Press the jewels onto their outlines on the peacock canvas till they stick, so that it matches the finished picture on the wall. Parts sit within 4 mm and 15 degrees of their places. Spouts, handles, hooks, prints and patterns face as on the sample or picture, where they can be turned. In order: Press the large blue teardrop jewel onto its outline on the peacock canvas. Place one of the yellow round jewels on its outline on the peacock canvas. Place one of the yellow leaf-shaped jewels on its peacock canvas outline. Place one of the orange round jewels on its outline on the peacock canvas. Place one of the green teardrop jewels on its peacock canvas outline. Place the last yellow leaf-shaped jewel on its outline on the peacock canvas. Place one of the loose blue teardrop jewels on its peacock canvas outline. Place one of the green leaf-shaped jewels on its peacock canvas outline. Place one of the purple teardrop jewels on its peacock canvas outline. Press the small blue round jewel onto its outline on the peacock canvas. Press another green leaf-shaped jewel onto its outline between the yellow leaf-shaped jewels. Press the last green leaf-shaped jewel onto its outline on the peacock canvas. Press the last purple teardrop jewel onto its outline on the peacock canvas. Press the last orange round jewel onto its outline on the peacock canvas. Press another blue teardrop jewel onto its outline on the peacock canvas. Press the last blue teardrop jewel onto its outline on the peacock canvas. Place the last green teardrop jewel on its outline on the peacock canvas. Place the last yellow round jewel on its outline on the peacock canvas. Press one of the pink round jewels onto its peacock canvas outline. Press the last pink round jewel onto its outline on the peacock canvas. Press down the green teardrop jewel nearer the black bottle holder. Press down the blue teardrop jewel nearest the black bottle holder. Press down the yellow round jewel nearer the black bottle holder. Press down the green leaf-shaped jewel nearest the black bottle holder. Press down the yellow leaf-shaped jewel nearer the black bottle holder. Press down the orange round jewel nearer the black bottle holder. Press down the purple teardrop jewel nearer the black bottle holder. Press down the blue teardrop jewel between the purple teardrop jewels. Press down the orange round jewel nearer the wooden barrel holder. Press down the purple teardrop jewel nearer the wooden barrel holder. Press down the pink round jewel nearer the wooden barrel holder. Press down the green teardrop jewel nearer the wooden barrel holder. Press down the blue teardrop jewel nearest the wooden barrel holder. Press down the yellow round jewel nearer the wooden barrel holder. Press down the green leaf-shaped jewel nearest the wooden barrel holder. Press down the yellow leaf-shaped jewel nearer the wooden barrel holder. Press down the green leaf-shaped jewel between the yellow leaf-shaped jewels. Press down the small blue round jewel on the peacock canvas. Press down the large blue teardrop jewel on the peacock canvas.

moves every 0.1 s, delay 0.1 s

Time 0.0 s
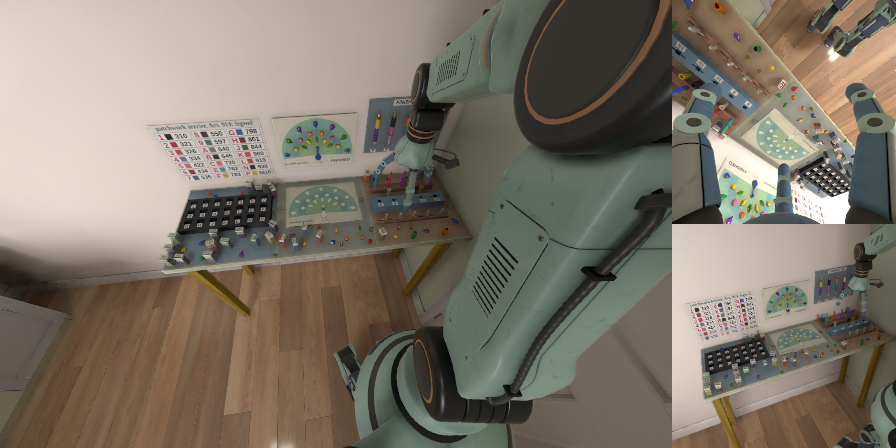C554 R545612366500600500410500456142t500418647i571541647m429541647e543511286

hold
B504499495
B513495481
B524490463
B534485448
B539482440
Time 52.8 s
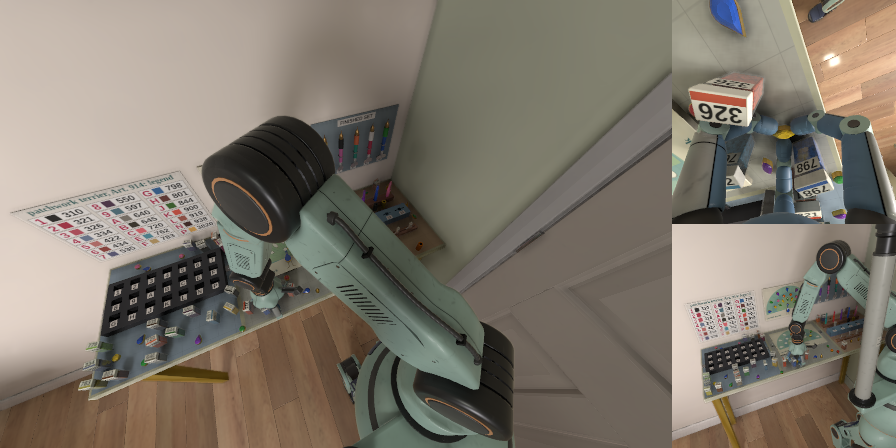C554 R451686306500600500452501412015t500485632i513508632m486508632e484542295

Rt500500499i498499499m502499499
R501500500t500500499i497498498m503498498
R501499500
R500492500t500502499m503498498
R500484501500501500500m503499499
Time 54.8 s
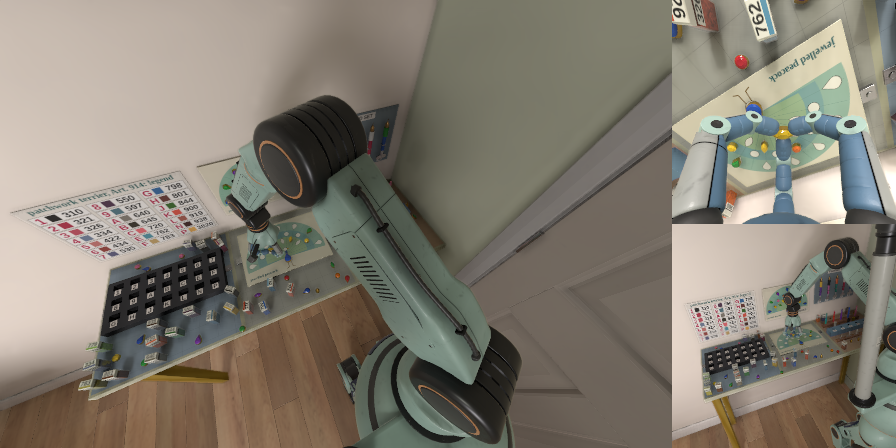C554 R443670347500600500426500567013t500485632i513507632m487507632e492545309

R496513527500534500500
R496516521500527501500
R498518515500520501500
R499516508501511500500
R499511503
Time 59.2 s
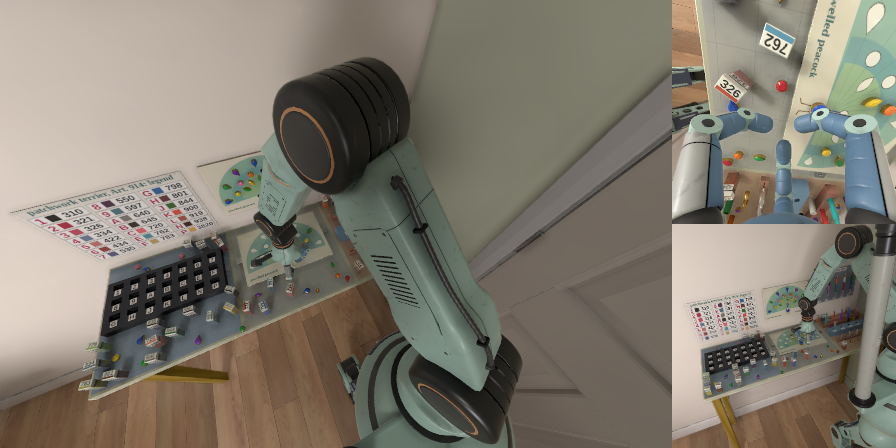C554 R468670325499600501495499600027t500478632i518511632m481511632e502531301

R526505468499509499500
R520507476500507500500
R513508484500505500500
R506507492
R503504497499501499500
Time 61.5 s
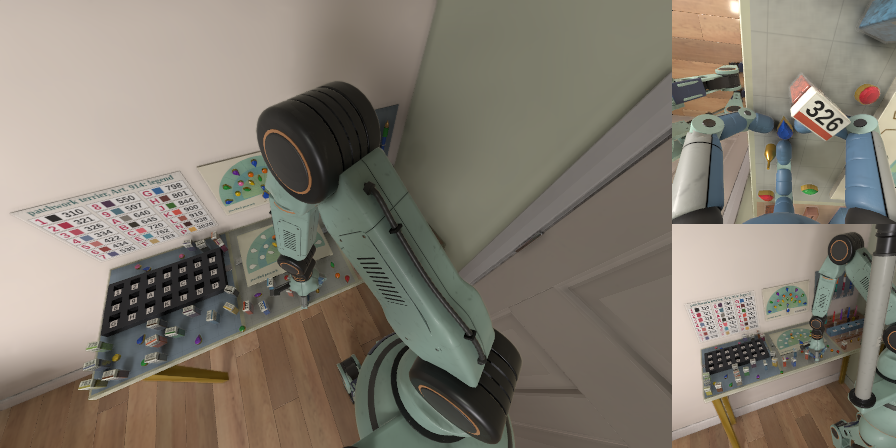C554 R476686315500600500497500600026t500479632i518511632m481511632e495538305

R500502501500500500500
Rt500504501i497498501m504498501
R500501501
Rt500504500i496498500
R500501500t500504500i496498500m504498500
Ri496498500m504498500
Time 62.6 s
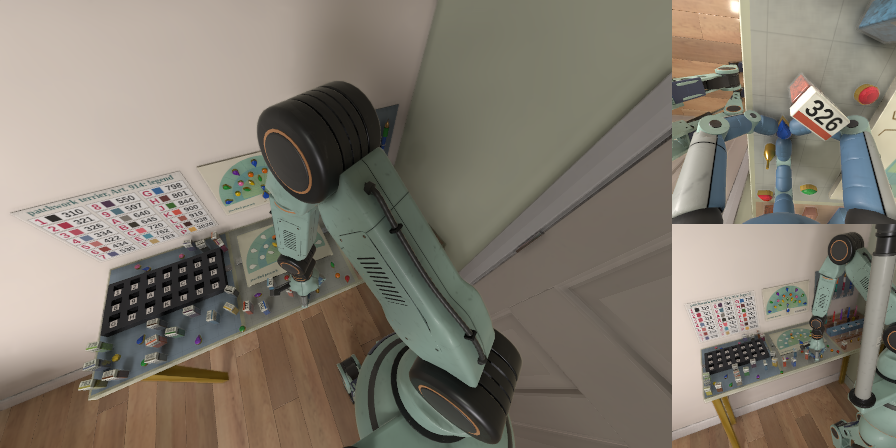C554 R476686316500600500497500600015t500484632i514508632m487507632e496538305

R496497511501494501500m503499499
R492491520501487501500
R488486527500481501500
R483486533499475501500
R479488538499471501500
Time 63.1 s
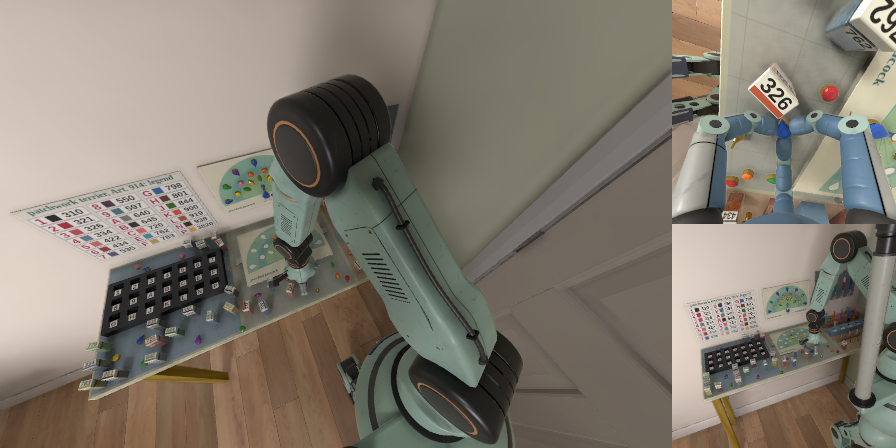C554 R469680330498600499464500593015t500484632i514507632m487507632e499537307

R477490541500472500500
R475491545500473500500
R475494545500474500500
R474496544500473500500
R474498544501472500500
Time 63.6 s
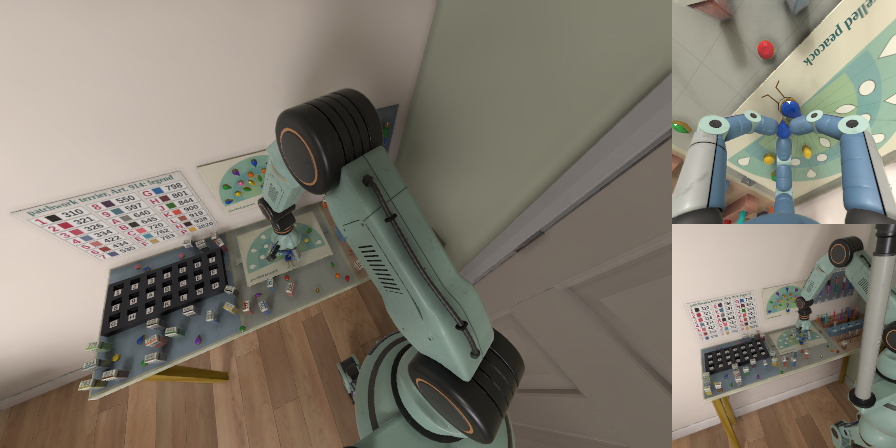C554 R456677351499600498426501567015t500484632i514507632m487507632e497546314

R475499544501472500500
R477502542501474500500
R478504540502476501500
R482505533502480501500
R486505525502484500500
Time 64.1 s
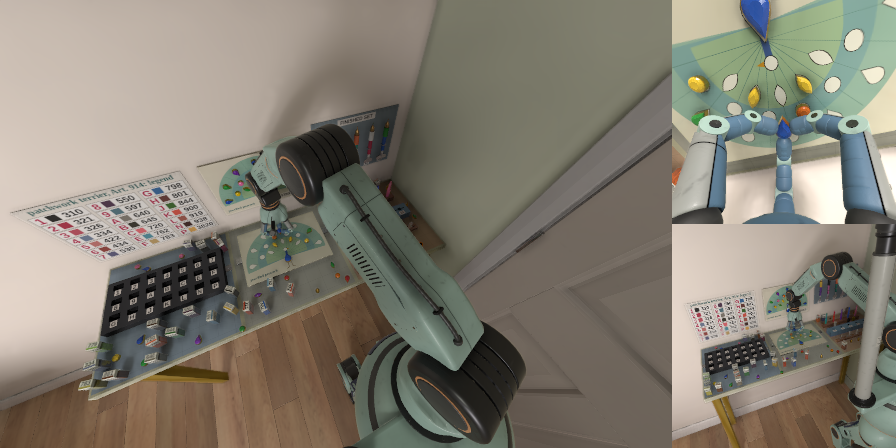C554 R443678374500600499403500523015t500484632i514507632m487507632e492562322

R491505516501489500500
R495505508501494500500m502498498
R498503504
hold
R499500501
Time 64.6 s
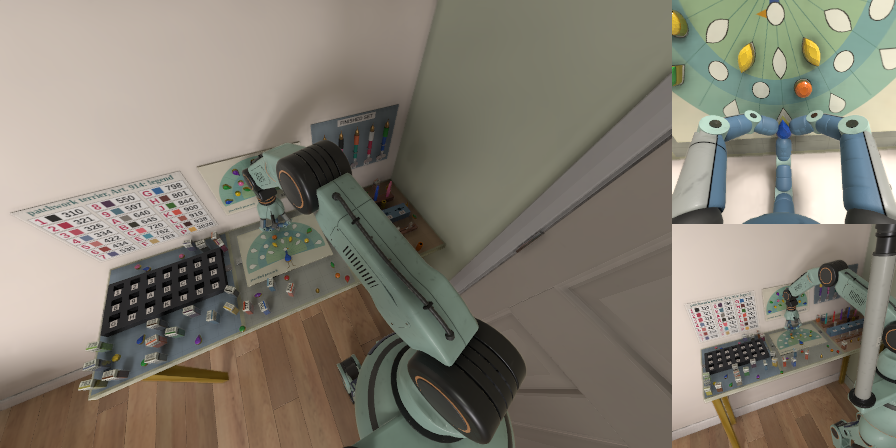C554 R441680378500600500401500515014t500484632i514507632m487507632e490568324

hold
hold
R500500499500499500500
hold
R500500500
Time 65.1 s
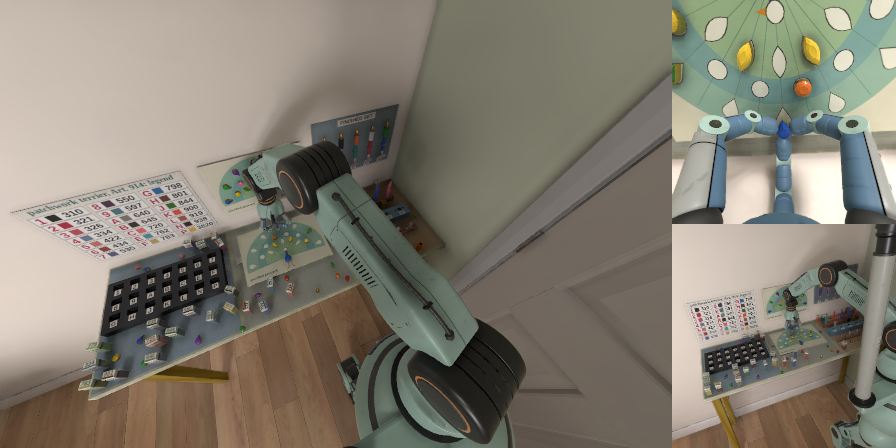C554 R441680378500600500401500514014t500484632i514507632m487507632e490568324

hold
R501502500500501500500
R501504499
R500507499500501500500
R500510500
R500509500
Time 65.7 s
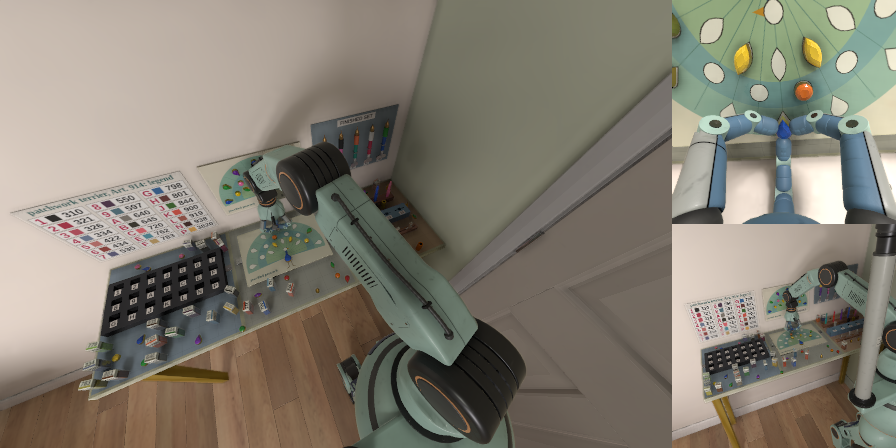C554 R441683377500600500401500516014t500484632i514507632m487507632e490570325

R500506500
R500503500
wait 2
R500500500t500501500i499499500m501499500
Rt500500501i500500501m501500500
R500500500t500498500i502501500m498501500
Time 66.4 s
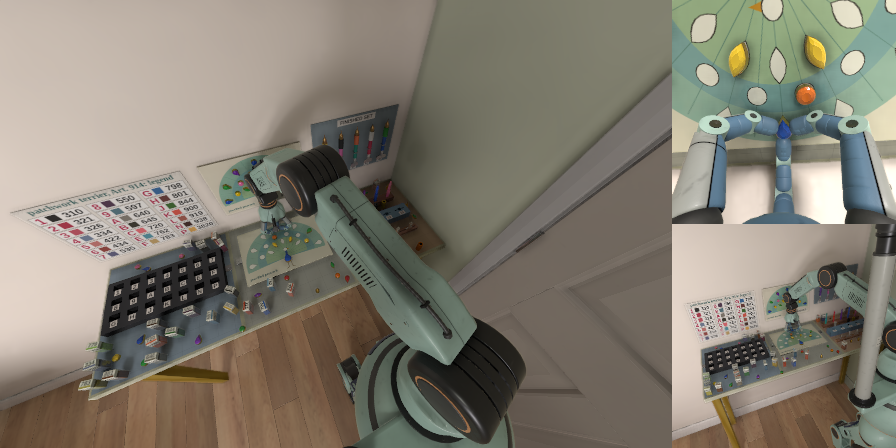C554 R441684377500600500401500516015t500484632i514507632m487507632e489571325

R500499500t500498500
R500495500
R500490500m499501500
R500492500t500499500i501501500m499501500
R500496500
Ri501501501m499501501
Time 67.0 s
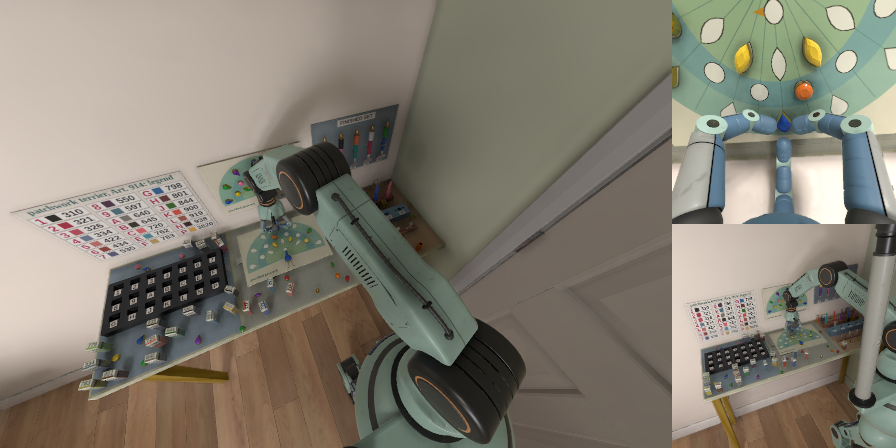C554 R441681377500600500401500516020t500482632i516509632m485508632e490568324

hold
hold
R504496498501500501500t500498500i502501500m498501500
R508492497501500502500
R513487495501503502500
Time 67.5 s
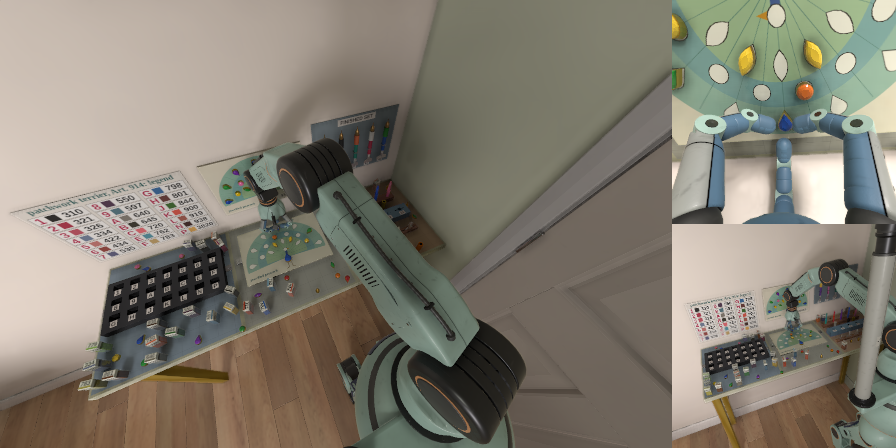C554 R443679377499600501401499516024t500480632i517510633m483510633e492565324

R517482494500508501500m499501500
R519473495500510501500
R521467497500510502500
R526472500500507501500
R532483504500505500500
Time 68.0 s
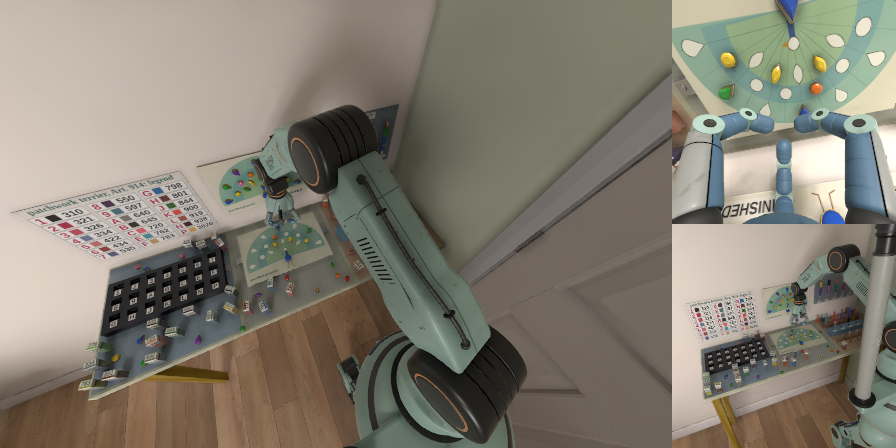C554 R454665375496600502405495531025t500480632i518510633m482511633e500549320

R543490505500506499500
R552495503499507498500
R557496503499506497500
R559496503500505496500
R560496501
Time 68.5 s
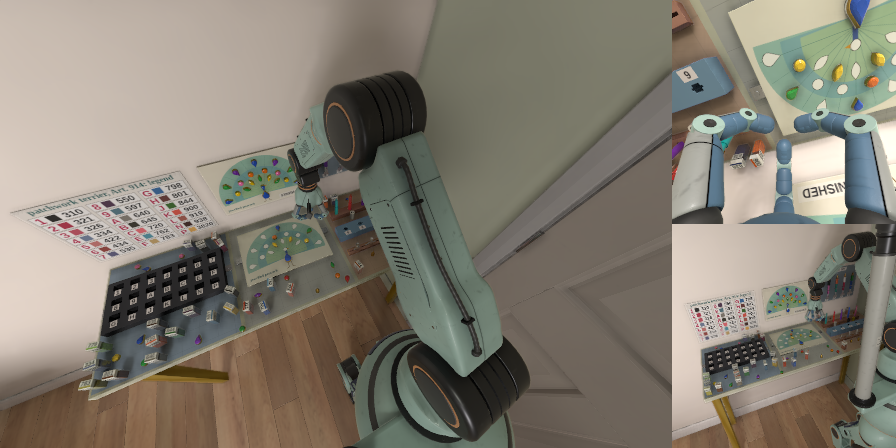C554 R483662378499600502409498541025t500480632i518510633m482511633e514539320

R560496500501499498500
R561497504502499498500
R560499509502500499500
R558501513501501499500
R558503515500501498500
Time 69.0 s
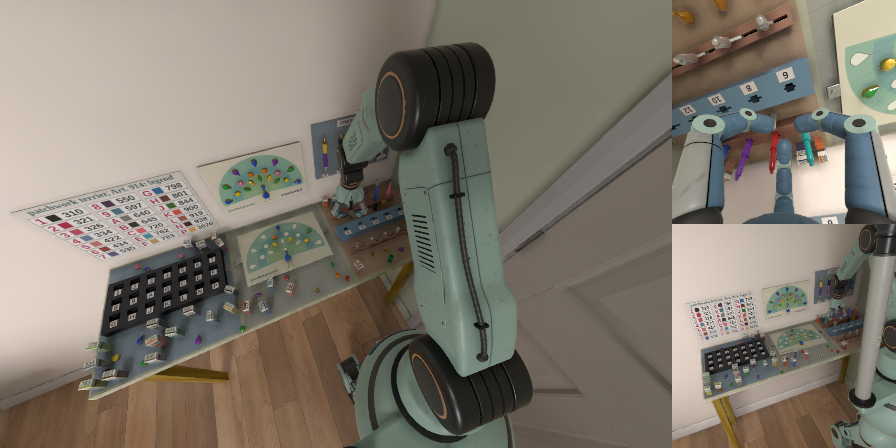C554 R516661382501600505409499541025t500480632i518510633m482511633e529533321

R558505514499501497500
R559504513499500496500
R559503513499499496500
R559502512499500497500
R560501512500502498500
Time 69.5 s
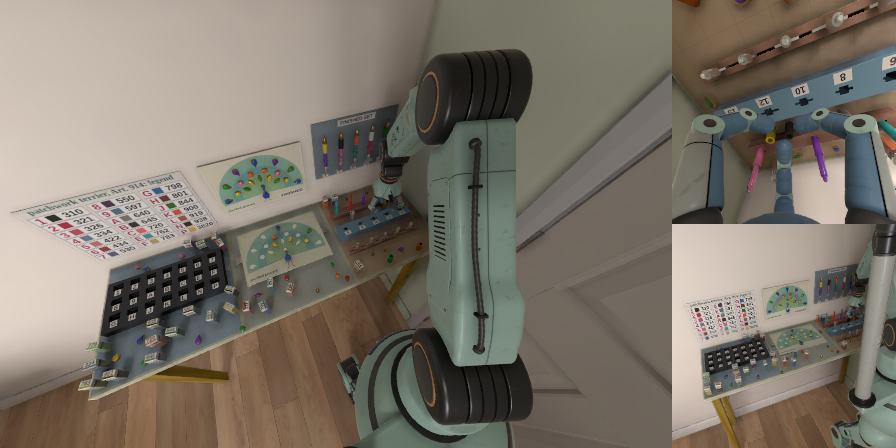C554 R549662390506600503409504541025t500480632i518510633m482511633e544537327

R557502511500504498500
R550507509500506498500
R540513506500508499500
R529516502501509499500
R521516499502509498500
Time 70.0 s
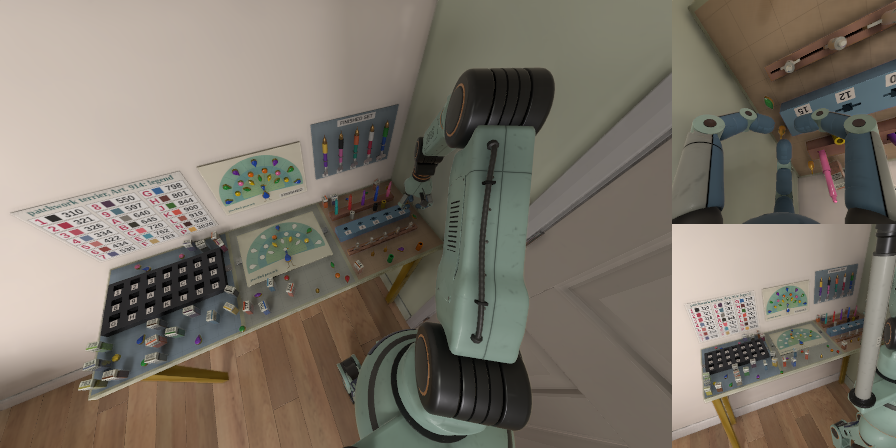C554 R574668394508600502415505552025t500480632i518510633m482511633e555543331

R512512498501507498500
R506508499501504499500
R503505499
R501502499500501500500
R500500500
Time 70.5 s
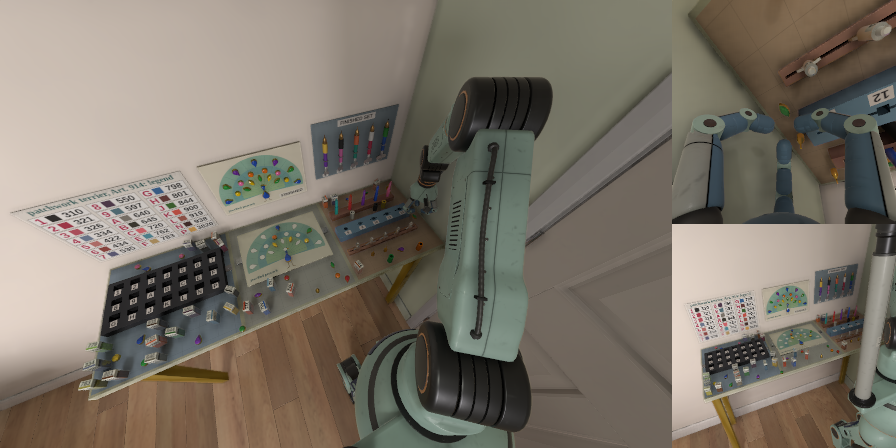C554 R578672393509600503419506559025t500480632i518510633m482511633e557545333

hold
hold
Rt500506503i493496502m507496502
Rt500507507
Rt500508506i493496502m507496502
Rt500511502i493496501m507496501
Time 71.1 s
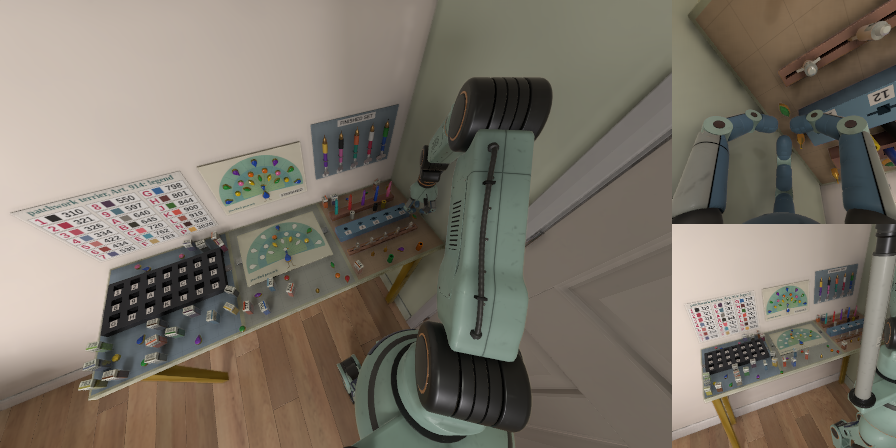C554 R578672394509600503419506559012t500486638i512507635m488507635e557545333

Rt500512499i493496501m507496501
Rt500509500i493496501m507496501
Rt500504501i493496501m507496501
Ri493496500m507495500
Rt500503500i495497501m505497501
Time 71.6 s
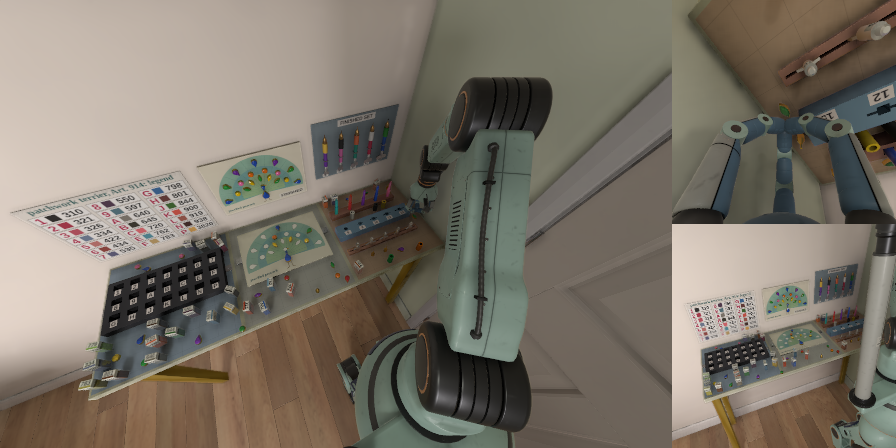C554 R578672394509600503419506559000t500493642i507504640m494504640e557545333

Rt500503499i497498502m503498502
Rt500503499i498499502m502499502
Rt500501501i499500503m501500503
Rt500499503i500500503m499500503
R501503501503500500500t500498503i501501503m499501503
R503506502505500500500
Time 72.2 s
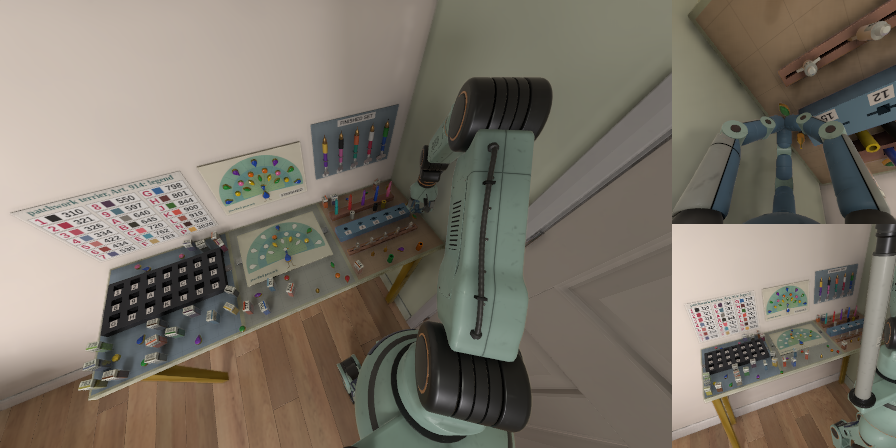C554 R578672394509600504419505559002t500492645i508504646m492505645e557545333

R503510501505500500500
R503514501504500501500
R502514501
R501512501501500500500
R500510500
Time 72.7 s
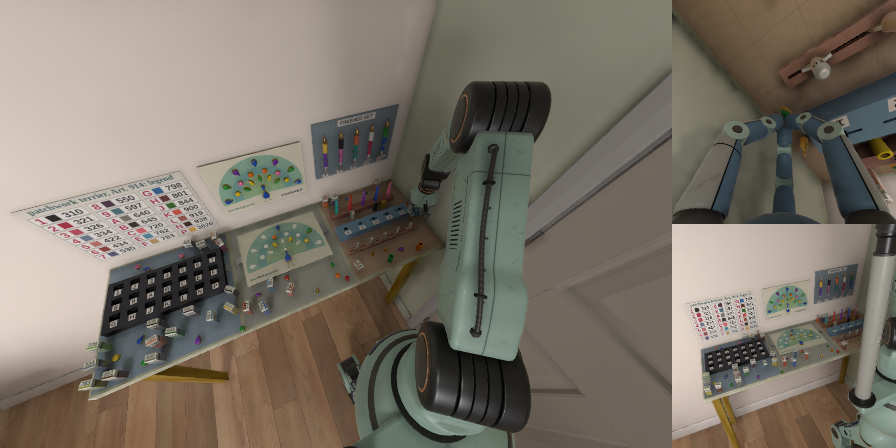C554 R579679395508599510419501559003t500490647i509505647m492505647e559548335

R499508500
R500505500
hold
R500502500m501499499
hold
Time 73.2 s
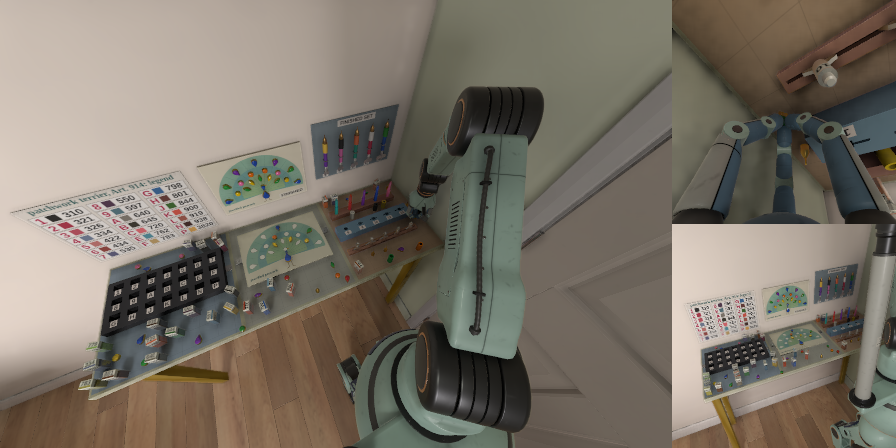C554 R579681395508599511419500559004t500490647i508505646m491505647e559549336

R499502499i501500500m501498498
R498502495m502498498
R496501491i501500501
R494501489
R494500490
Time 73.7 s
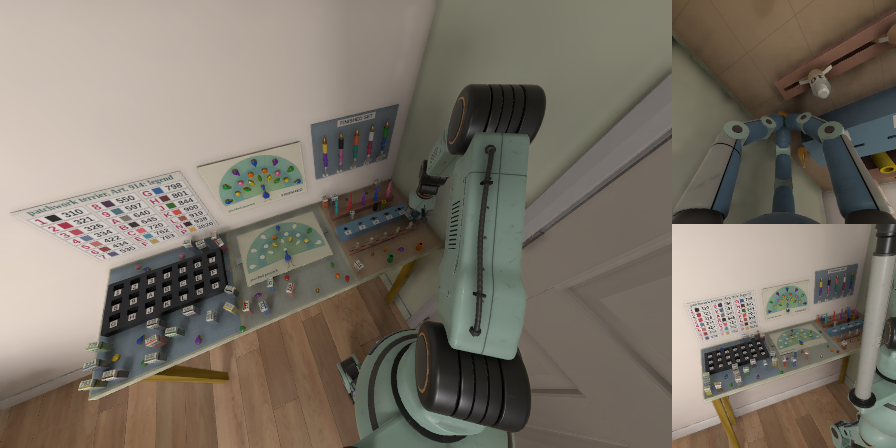C554 R578680392508599511419500559004t500490647i508505647m491504646e558548335

R497495494m501501501
R499491498m501502502
R500491500498500501500i500500499m500502501
R501495501496499503500i499500499
R501499502494499505500m500499500
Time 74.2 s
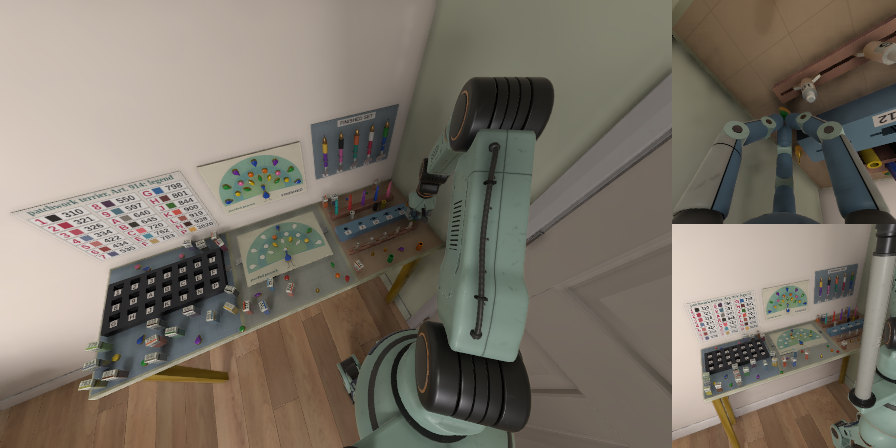C554 R577677390506600507419501558003t500490647i509505646m492506647e558546333

R502500503494500506500
R502500502495500504500m500499500
R501500501497499502500
hold
R500500500499500501500
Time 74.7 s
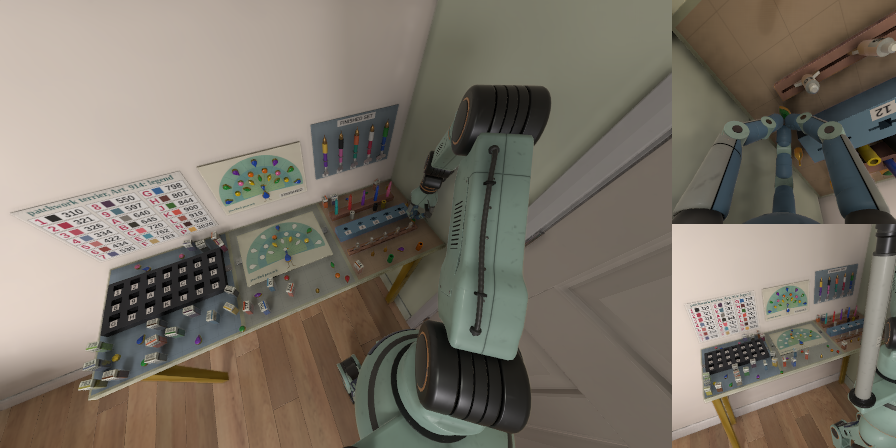C554 R578677391500600500418500558003t500490647i508505646m492505647e561549335

hold
hold
Rt500489500i505503494m495503493
Rt500483495i510505486m490506486
Rt500480496i507504487m492505486
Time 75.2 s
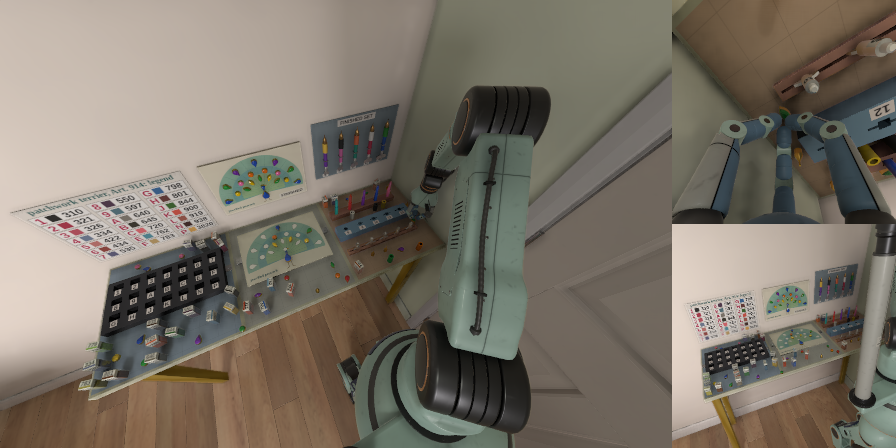C554 R578677391500600500418500558018t500478644i513507637m488507637e561549335

Rt500480500i502501490m497501490
Rt500487497i504502498m496502498
Rt500499493
Rt500507488
Rt500513492i502501501
